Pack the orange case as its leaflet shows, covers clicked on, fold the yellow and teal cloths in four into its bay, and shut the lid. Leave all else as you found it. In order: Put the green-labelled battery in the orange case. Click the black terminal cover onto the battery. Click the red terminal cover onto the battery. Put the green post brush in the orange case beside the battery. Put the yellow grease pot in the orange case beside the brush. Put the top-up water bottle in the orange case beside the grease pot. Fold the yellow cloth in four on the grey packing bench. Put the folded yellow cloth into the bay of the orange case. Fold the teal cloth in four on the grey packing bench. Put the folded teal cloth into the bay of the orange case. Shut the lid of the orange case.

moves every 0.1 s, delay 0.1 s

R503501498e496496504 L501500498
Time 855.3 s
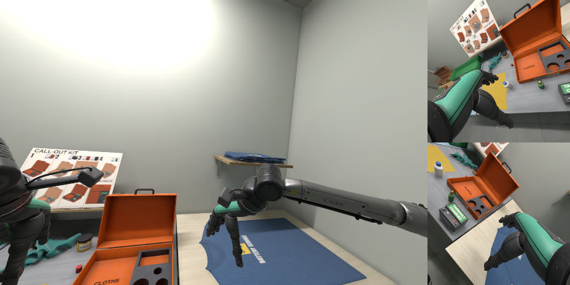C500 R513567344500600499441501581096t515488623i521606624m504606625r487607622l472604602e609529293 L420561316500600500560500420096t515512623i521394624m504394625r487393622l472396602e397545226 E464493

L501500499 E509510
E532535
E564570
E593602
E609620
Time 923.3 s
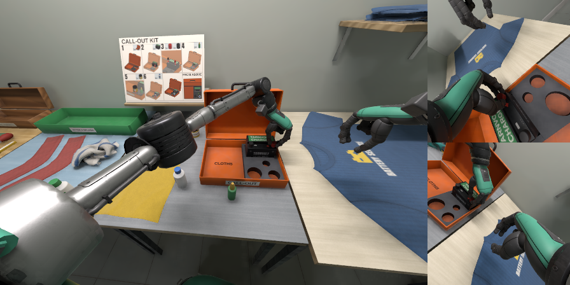C541 R592571324500600500485500599024t515528624i523566625m507567625r490540566l479539560e624545223 L555595356494600499403495525011t515468624i523442625m506442625r490458556l478459551e475547308 E516533

hold
Lt501496499i500502499m500502499
Lt500499500i500501500m500501500
Lt500501500i500499500m500499500
Lt500502500i500498500m500498500
Lt500502500i500497500m500497500
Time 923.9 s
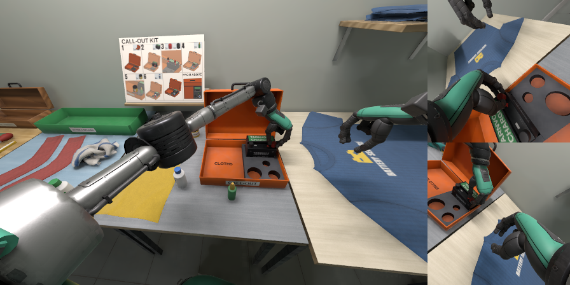C541 R592571324500600500485500599024t515528624i523566625m507567625r490540566l479539560e624545223 L555595356494600499403495525013t515469624i524441626m506441625r490458556l478459551e475547308 E516533

Lt500503500i500497500m500497500
Lt500502500i500496500m500496500r500500501l500500501
Lt500501500i500496500m500496500r500500503l500500503
Lr500501503l500501503
Lr500502507l501502505
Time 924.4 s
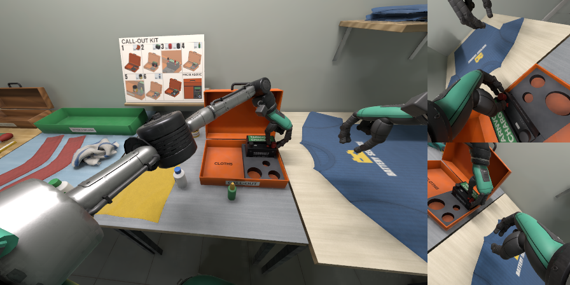C541 R592571324500600500485500599024t515528624i523566625m507567625r490540566l479539560e624545223 L555595356494600499403495525021t515472624i524436625m506436625r490458557l478459552e475547308 E516533

L500498500l500501503
L500495500l500500503
L500491500501500498500r500500502l500500502
L499489499501500495500r500500502
L503491499501500495500
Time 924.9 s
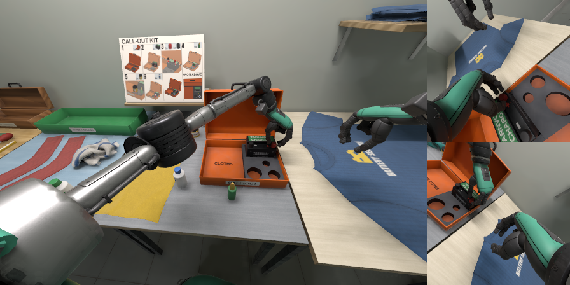C541 R592571324500600500485500599024t515528624i523566625m507567625r490540566l479539560e624545223 L555593356495600499403496525022t515472624i524435626m506435625r490460564l478460557e475547309 E516533

L511496497l501500501
L515501496
L511505497e510496496
L503508500l500501501e502498499
L499511501e499499500
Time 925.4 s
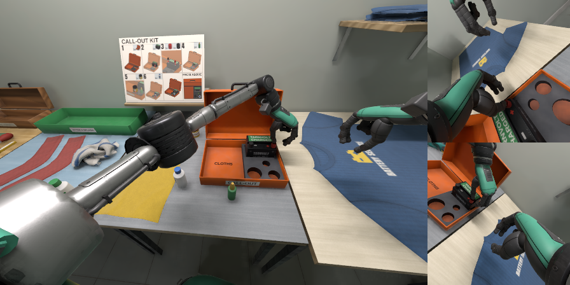C541 R592571324500600500485500599024t515528624i523566625m507567625r490540566l479539560e624545223 L560592355500600500403500525022t515472624i524435626m506435625r490460566l479460559e476547308 E516533

L499515501
L500517501
L500518500t500499501
L500518501t500497501
L500514502
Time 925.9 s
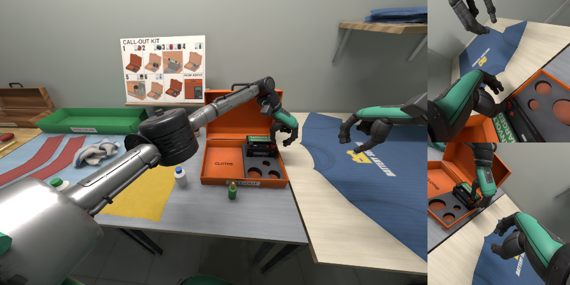C541 R592570324500600500485500599024t515528624i523566625m507567625r490540566l479539560e625545224 L560593356499600501403499525024t514474624i524435626m506435625r490460566l479461560e477546309 E516533

L500508502499500499500
L500503501t502496500
L500498501
L495497501t502496500
L486497503
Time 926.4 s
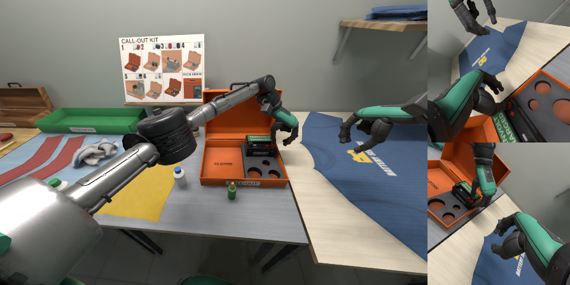C541 R592571324500600500485500599024t515528624i523566625m507567625r490540566l479539560e624545223 L560592355499600500403499525023t515472625i524435626m506435625r490460566l479461560e476545308 E516533

L483502504t500501500e481502507
L489509503
L497512501
hold
hold
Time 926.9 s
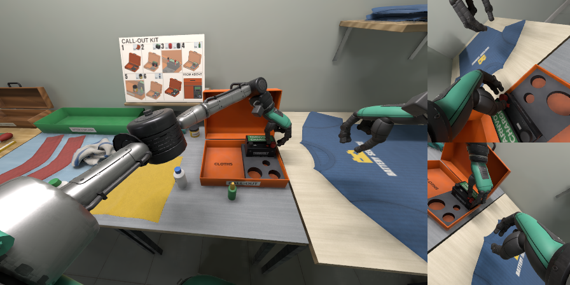C541 R592570324500600500485500599024t515528624i523566625m507567625r490540566l479539560e624545223 L555594356500600500403500525022t516471625i524435626m506435625r490460566l479461560e470547311 E516533

hold
hold
Lt500494500i500506500m500504500
hold
Lt500494500i500506500m500504500
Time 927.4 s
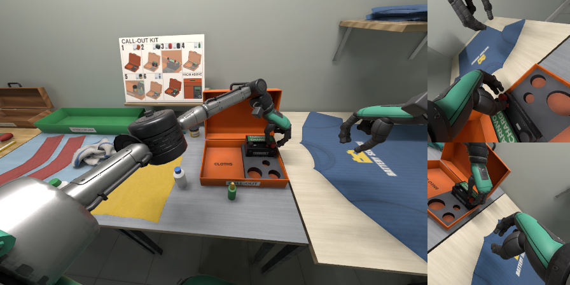C541 R592570324500600500485500599024t515528624i523566625m507567625r490540566l479539560e624545223 L555595356500600500403500525022t515471625i524435626m506435625r490460566l479461560e470547310 E516533

L500500499t499499499i500506499m500505500
Li500506500
Li500504500m500505500
Lt500497500i499500500m500500499
Lt501491498i499502499m500502499r500500499l500500499
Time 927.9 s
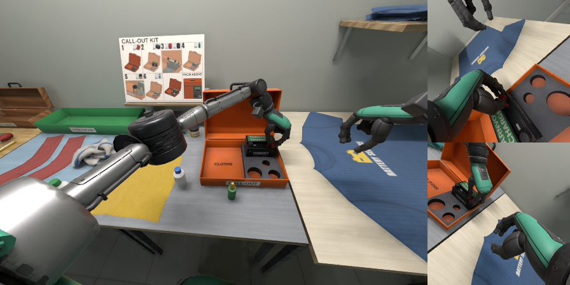C541 R592571324500600500485500599024t515528624i523566625m507567625r490540566l479539560e624545223 L555595356500600500403500525012t515469625i524444626m506442625r490460566l479461560e470547311 E516533

Lt502485496i499504498m500503498r500500497l501500497
Lt502483495i499507497m500506498
Lt501485495r500500497l501499497
Lt501485495i498507497m499507497r500500497l501499497
hold
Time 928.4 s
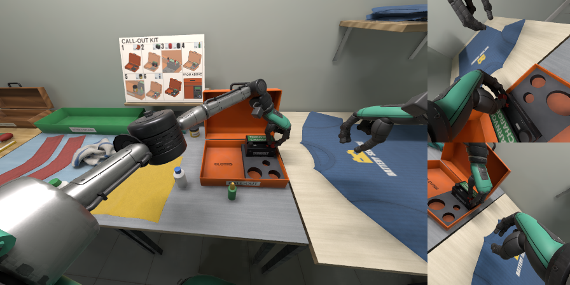C541 R592571324500600500485500599024t515528624i523566625m507567625r490540566l479539560e624545223 L555595356500600500403500525009t515467624i524444625m506442625r490460563l479461557e470547311 E516533

Lr500500497l500500498
Lr500500497l500500498
L501498500
Lr500499498l500499498
L501498500
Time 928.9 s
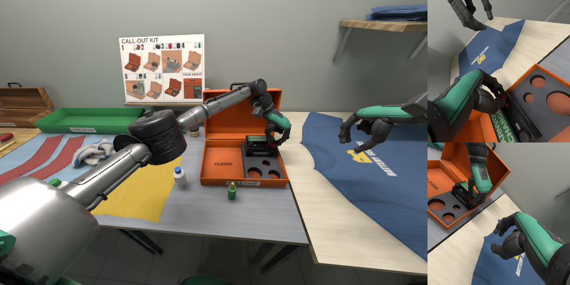C541 R592571324500600500485500599024t515528624i523566625m507567625r490540566l479539560e624545223 L555595356500600500403500525008t515467624i524444625m505443625r490460559l479460553e470547311 E516533

hold
Lm500505498r499499499l500499499
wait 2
Rt500493500i500506500m500506500 L500497500t500492498i499504499m500503499
Rt500488500i500512500m500511500 Lt500501500i500501500m500501500r501500500l500501500
R499500500t500488500i500512500m500511500 Li500499500m500499500
R495501499500499500500 L499495500t500502500i500498500m500498500
R476504496500491500500 L494481500500498500500t500501500i500497500m500497500
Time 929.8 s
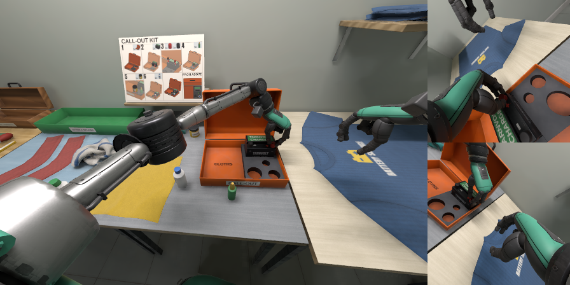C541 R592571324500600500485500599039t515520624i523574625m507575625r490540566l479539560e624545223 L555595356500600500403500525011t515468625i524443626m505442625r490459557l478459551e470547311 E516533

R455507494500483500500e498503508 L486468500500495500500t500502500i500497500m500497500
R442509492500478500500 L469470501500488500500t500507500i500490500m500491500r499501504l501501502
R438509492500478500500 L453481502500482500500t500507500i500489500m500490500l501501505
R438510492500478500500 L443490502500479500500m501492500r499499505e427500505
R439509493500478500500 L443490501499479500500r500500505e431496498
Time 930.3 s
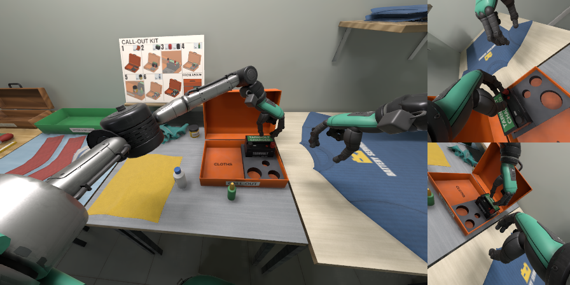C541 R571575321500600500459500591049t515515624i523579625m507579625r490540566l479539560e623548229 L544584357500600501400500510026t515474625i524434625m506433625r490460560l479460553e452545315 E516533

R440510492500477500500 L444489500499479500500r500500504l500500502e436494492
R440510491500477500500 L444489501499479500500r500501503l500500502e441494487
R440509491500478500500 L443489501500478500500
R439509492500478501500 L443490501499478500500r500500501l500500502
R439509492500478501500e475509535 L444490501499479501500
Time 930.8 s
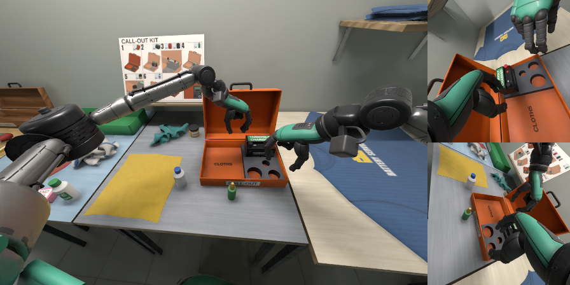C541 R541579317501600500427501568049t515515624i523579625m507579625r490540566l479539560e616554244 L515579357500600501404501472032t515477625i524430625m506430625r490460565l479461558e420543310 E516533

R440510492500478501500e472508535 L444490502499479501500
R442511492500478500500e469508534 L444490502500479501500
R446514492500479500500e468510530 L444490501500478500500
R464521495500486500500e478511517 L444489501500478500500
R484526498 L447490501499480500500
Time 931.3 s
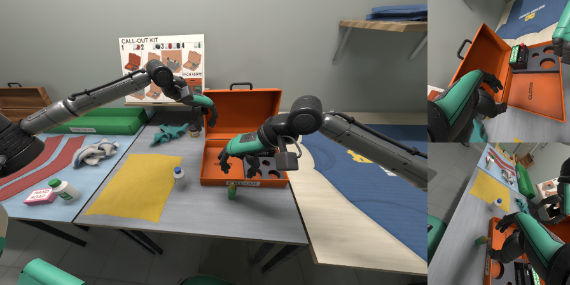C541 R511585313501600500407501535049t515515624i523579625m507579625r490540566l479539560e601558261 L487574358500600501421501439032t515477625i524430625m506430625r490460566l478461559e398539297 E516533

R498520499 L466493501499487501500
R501508499
hold
hold
L500500500
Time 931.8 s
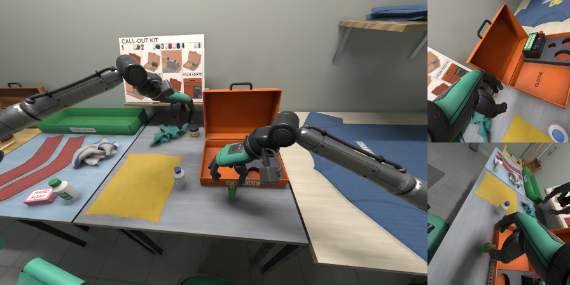C541 R507592312501600500405501531049t515515624i523579625m507579625r490540566l479539560e599562262 L472571359500600500435500424032t515477625i524430625m506430625r490460566l478461559e390538289 E516533

hold
R501501500t500503500i500497500m500497500
R507506500t500504500i500499500m500499500
R513513501500500501500t500508500i500496500m500497500r500500498l500500498
R511520501t500501500i500499500m499500500r500499500l501500500
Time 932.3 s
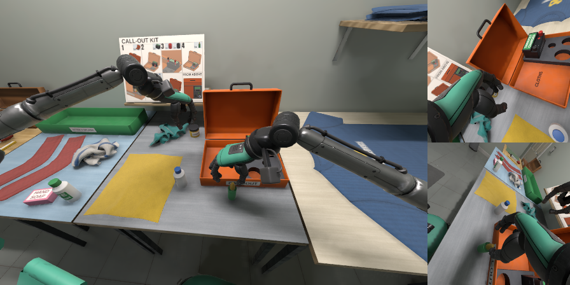C541 R508593312500600500405500531045t515517624i523577625m507577625r490540566l479539560e599562261 L472571358500600500434500425032t515477625i524430625m506430625r490460566l478461559e391538289 E516533

R505524500t500504500i500497500m500497500r500500499l500500499
R500527499t500498500i500499500m500499500r500500501l500500501
R500525500
R500517500
hold
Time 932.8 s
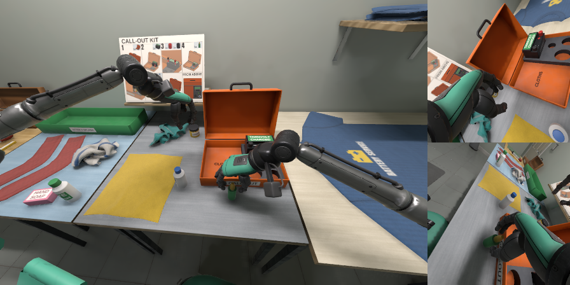C541 R511605313499600500405500531040t515519624i523575625m506575625r490540566l479539559e601567257 L472571358500600500434500425032t515477625i524430625m506430625r490460566l478461559e391538289 E516533

hold
hold
Rt500504500i500495500m500495500
hold
Rt500504500i500495500
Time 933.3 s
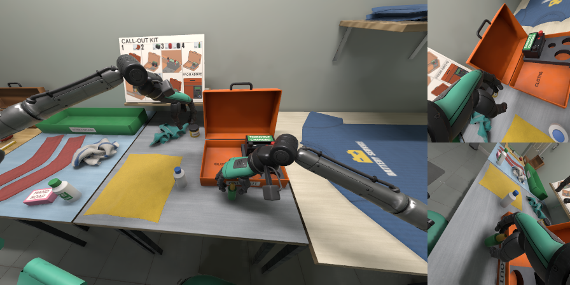C541 R511606313499600500405499531038t515520624i523572625m506573625r490540566l479539559e601568256 L472571358500600500434500425032t515477625i524430625m506430625r490460566l478461559e391538289 E516533

Rt500504500i500495500m500495500
Ri500495500
Rt500504500i500495500m500495500
Rt500504500i500495500m500495500
Rt500504500i500495500m500495500
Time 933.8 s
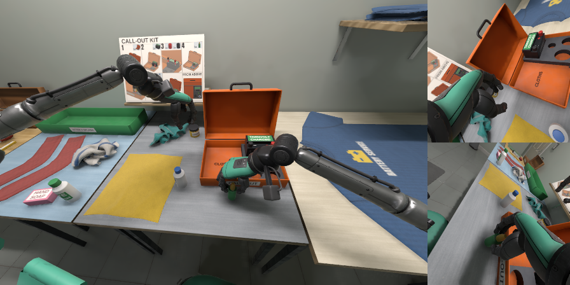C541 R511606313499600500405499531025t515525624i523565626m506566625r490540566l479539559e601567256 L472571358500600500434500425032t515477625i524430625m506430625r490460566l478461559e391538289 E516533

Rt500499500i500499500m500498500
Rt500504499i500498499m500499499
Rt501509498i499497499m500498499r500500497l500500498
Rt501513497i499495498m500496498l501500497
Rr500500497
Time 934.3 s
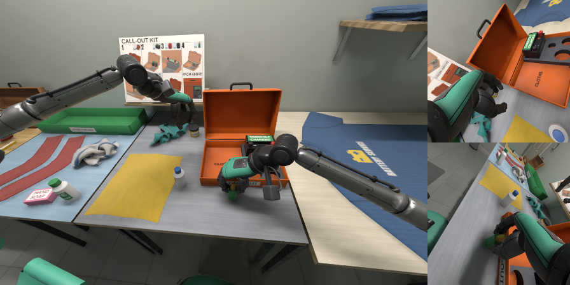C541 R511606313499600500405499531023t515526624i524563625m507564625r490540566l479539559e601567256 L472571358500600500434500425032t515477625i524430625m506430625r490460566l478461559e390538289 E516533

Ri499493498m499494498r500500497l501501497
Rr500500497
Rr500500497l500500498
Rr500500497l500500498
R500495500
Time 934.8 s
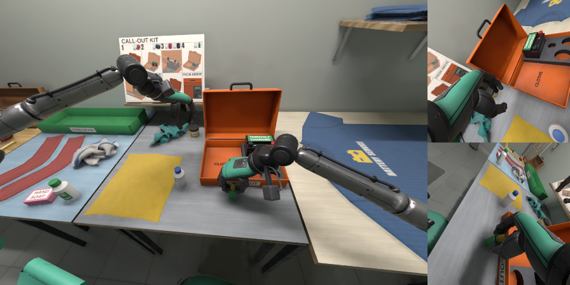C541 R511606313499600500405499531021t515527624i523563625m506564625r490540560l479540554e601568256 L472571358500600500434500425032t515477625i524430625m506430625r490460566l478461559e390538289 E516533

R500475500r500501497l500501498
R501453502
R510446508501495499500
R522454517502489499500t500511497r500501499l500501499e502476510
R534470527502483499500 L500500500
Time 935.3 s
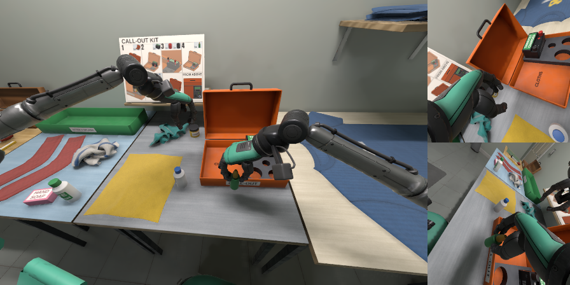C541 R513590315500600501404500527021t515527624i523563625m506564625r490541557l478541552e601562259 L472571359500600500434500425032t515477625i524430625m506430625r490460566l478461559e391538289 E516533

R543484534503481499500
R547494537503480499500r499501499
R548499538503480499500
R545508537503481498500
R542517534503483498500
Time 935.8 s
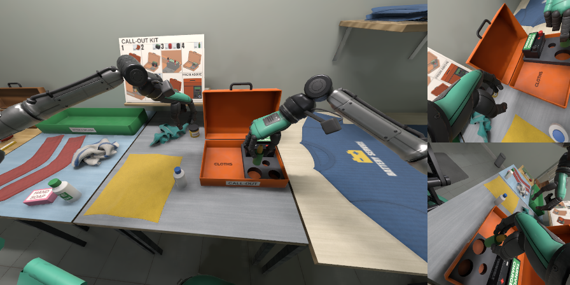C541 R535584332500600506400500494021t515527624i523563625m506564625r490542556l478542551e599556264 L472571359500600500434500425032t515477625i524430625m506430625r490460566l478461559e390538289 E516533

R532527525502488499500
R520531515501493499500
R509523506
R503509502
hold
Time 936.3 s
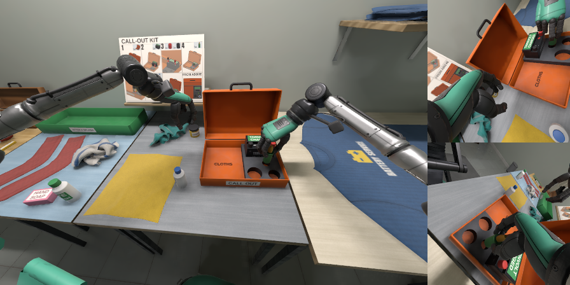C541 R546595342500600508402502479021t515527624i523562625m506564625r490542556l478542551e593556268 L472571359500600500434500425032t515477625i524430625m506430625r490460566l478461559e390538289 E516533

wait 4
R500500500
hold
hold
R501505501
R501510501
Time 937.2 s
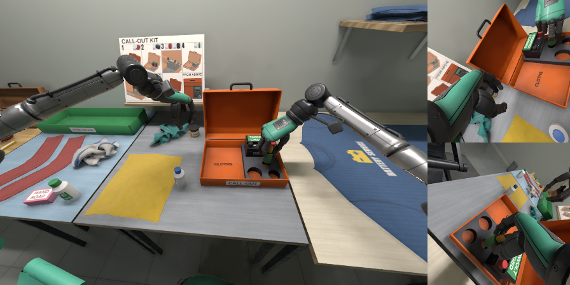C541 R547596342500600508402502479021t515527624i523562625m506564625r490542556l478542551e593556268 L472571359500600500434500425032t515477625i524430625m506430625r490460566l478461559e390538289 E516533

R501511501
R501509500
R500507500498500500500
R500507501497500500500
R500507503495500501500
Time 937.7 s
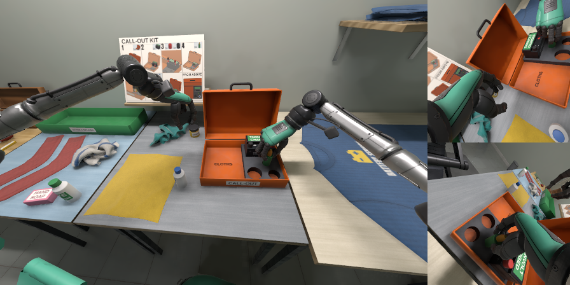C541 R547601342500600507402502479021t515527624i523562625m506564625r490542556l478542551e592558268 L472571359500600500434500425032t515477625i524430625m506430625r490460566l478461559e390538289 E516533

R500509503494500501500
R500511503495500500500
R500512501e495498504
R500508500e499499501
hold
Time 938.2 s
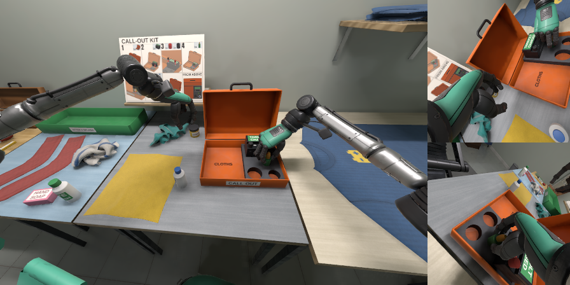C541 R547606343500600500402500479021t515527624i523562625m506564625r490542556l478542551e587558272 L472571359500600500434500425032t515477625i524430625m506430625r490460566l478461559e391538289 E516533

R500501500
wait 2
Rt500506499i500497499m500497499 Lt500505500i500495500m500495500
Rt499500500i500499500m500499500 Lt500511500i500489500m500489500
R500500500t500499500i500501500m500501500 L500500501t500516500i500485500m500485500
Rt500498500i500502500m500502500 Lt500517500i500484500m500484500
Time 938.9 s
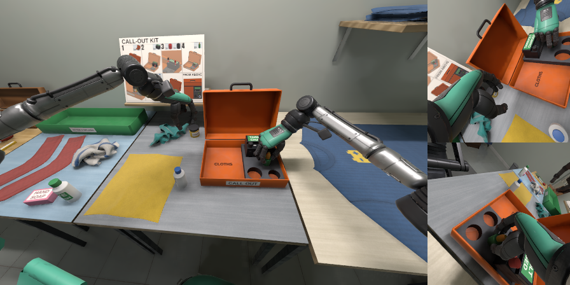C541 R547606344500600500402500479021t515527624i524563625m506564625r490542556l478542551e587558272 L472571359500600500434500425037t515479625i524427625m507427625r490460566l478461559e391538289 E516533

Rt500498500i500503500m500503500 Lm500489500
Rt500498500i500503500m500503500
Rt500492500i500510500m500509500r500500503l500499502
Rt500492500i500511500m500510500r500499504l501497503
Ri500509500r501497505l501498505
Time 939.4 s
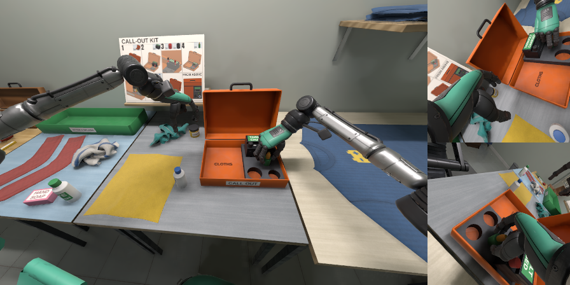C541 R547606344500600500402500479028t515524624i524566625m506567625r490542556l478542551e587558272 L472571359500600500434500425073t515497625i524409626m507409625r490460566l478461559e391538289 E516533

Rr500499506l500499503
Ri500502500m501502500l500500502
Rr500501503l500500502
Rr500500502
R500499500r500500502l501500502
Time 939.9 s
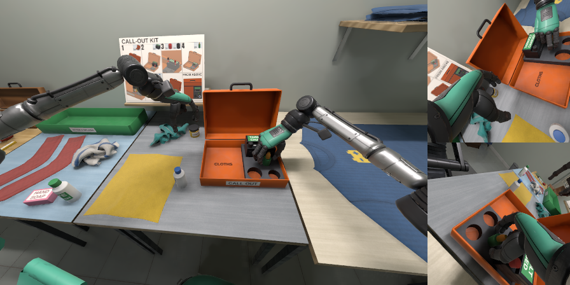C541 R547606344500600500402500479046t515516624i524577625m507577625r490541564l478539557e587558272 L472571359500600500434500425074t515498625i524409626m507409625r490460566l478461559e391538289 E516533

R501488500l501500502 L498505506502504501500
R501468499 L496513516504510502500
R506457497500505500500 L493518525505515503500
R513463494500513500500 L491518530506518503500
R521475491500522500500 L491515533507518504500
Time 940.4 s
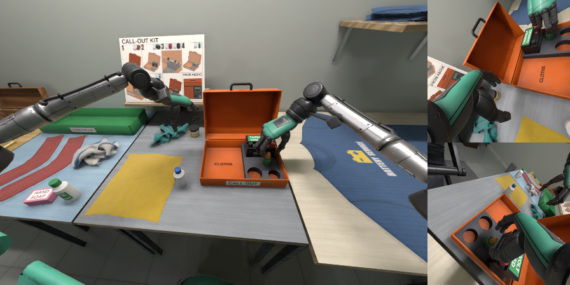C541 R549594343500600500401500484046t515516624i524577625m507578625r490541566l479539559e590554271 L470576366497600505424501435074t515498625i524409626m507409625r490460566l478461559e392539291 E516533

R526482489500527501500e538500470 L490513533507518504500
R529485488500529501500 L490512534507518504500
R529486487499530501500 L489512534507519504500
R528487487499530500500 L489513533508519504500e519504516
R528486487500530500500 L489513533508518503500
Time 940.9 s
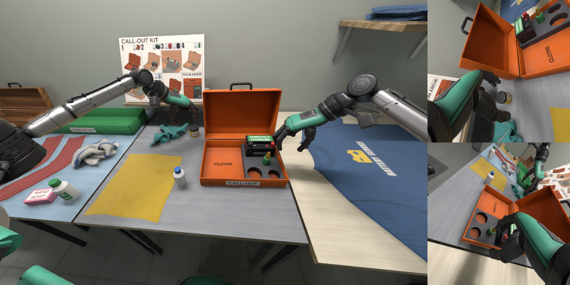C541 R562585337500600500405500531046t515516624i524577625m507578625r490541566l479539559e607554256 L465583384494598518407501463074t515498625i524409626m507409625r490460566l478461559e399543298 E516533

R529486487500529500500 L489513533506514503500
R529486487500529500500 L490514533503508502500
R529486488500530500500 L499513529502503501500
R529486488500530500500 L513510522
R529486487500530500500 L521508514
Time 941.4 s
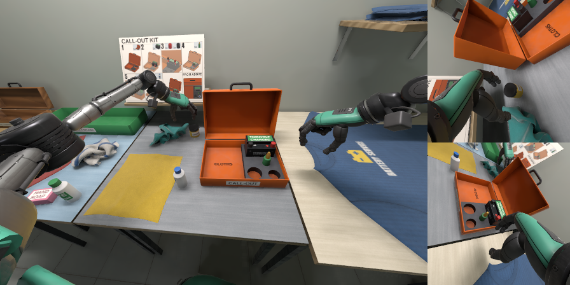C541 R576578331500600501433500574046t515516624i524577625m507578625r490541566l479539559e619551239 L462590400495597525402500480074t515498625i524409626m507409625r490460566l478461559e413545306 E516533

R528486487500530500500e512486470 L520510509
R528486487500530500500 L513515506
R528486487500529500500 L505520504
R522489490500523500500 L500517503
R512494495500513501500 L499509501
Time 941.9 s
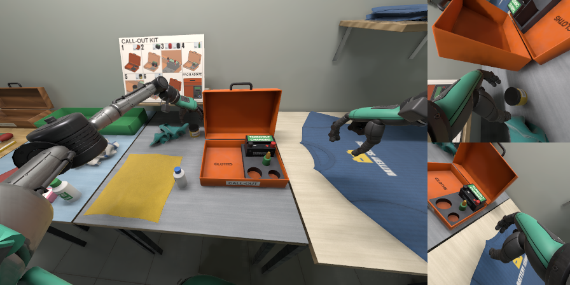C541 R591572325500600501478500598046t515516624i524577625m507578625r490541566l479539559e624545225 L469597404495597525402500479074t515498625i524409626m507409625r490460566l478461559e422548310 E516533

L500502500
R500500500499500500500
hold
hold
L502507498t500498500i500502500m500503500
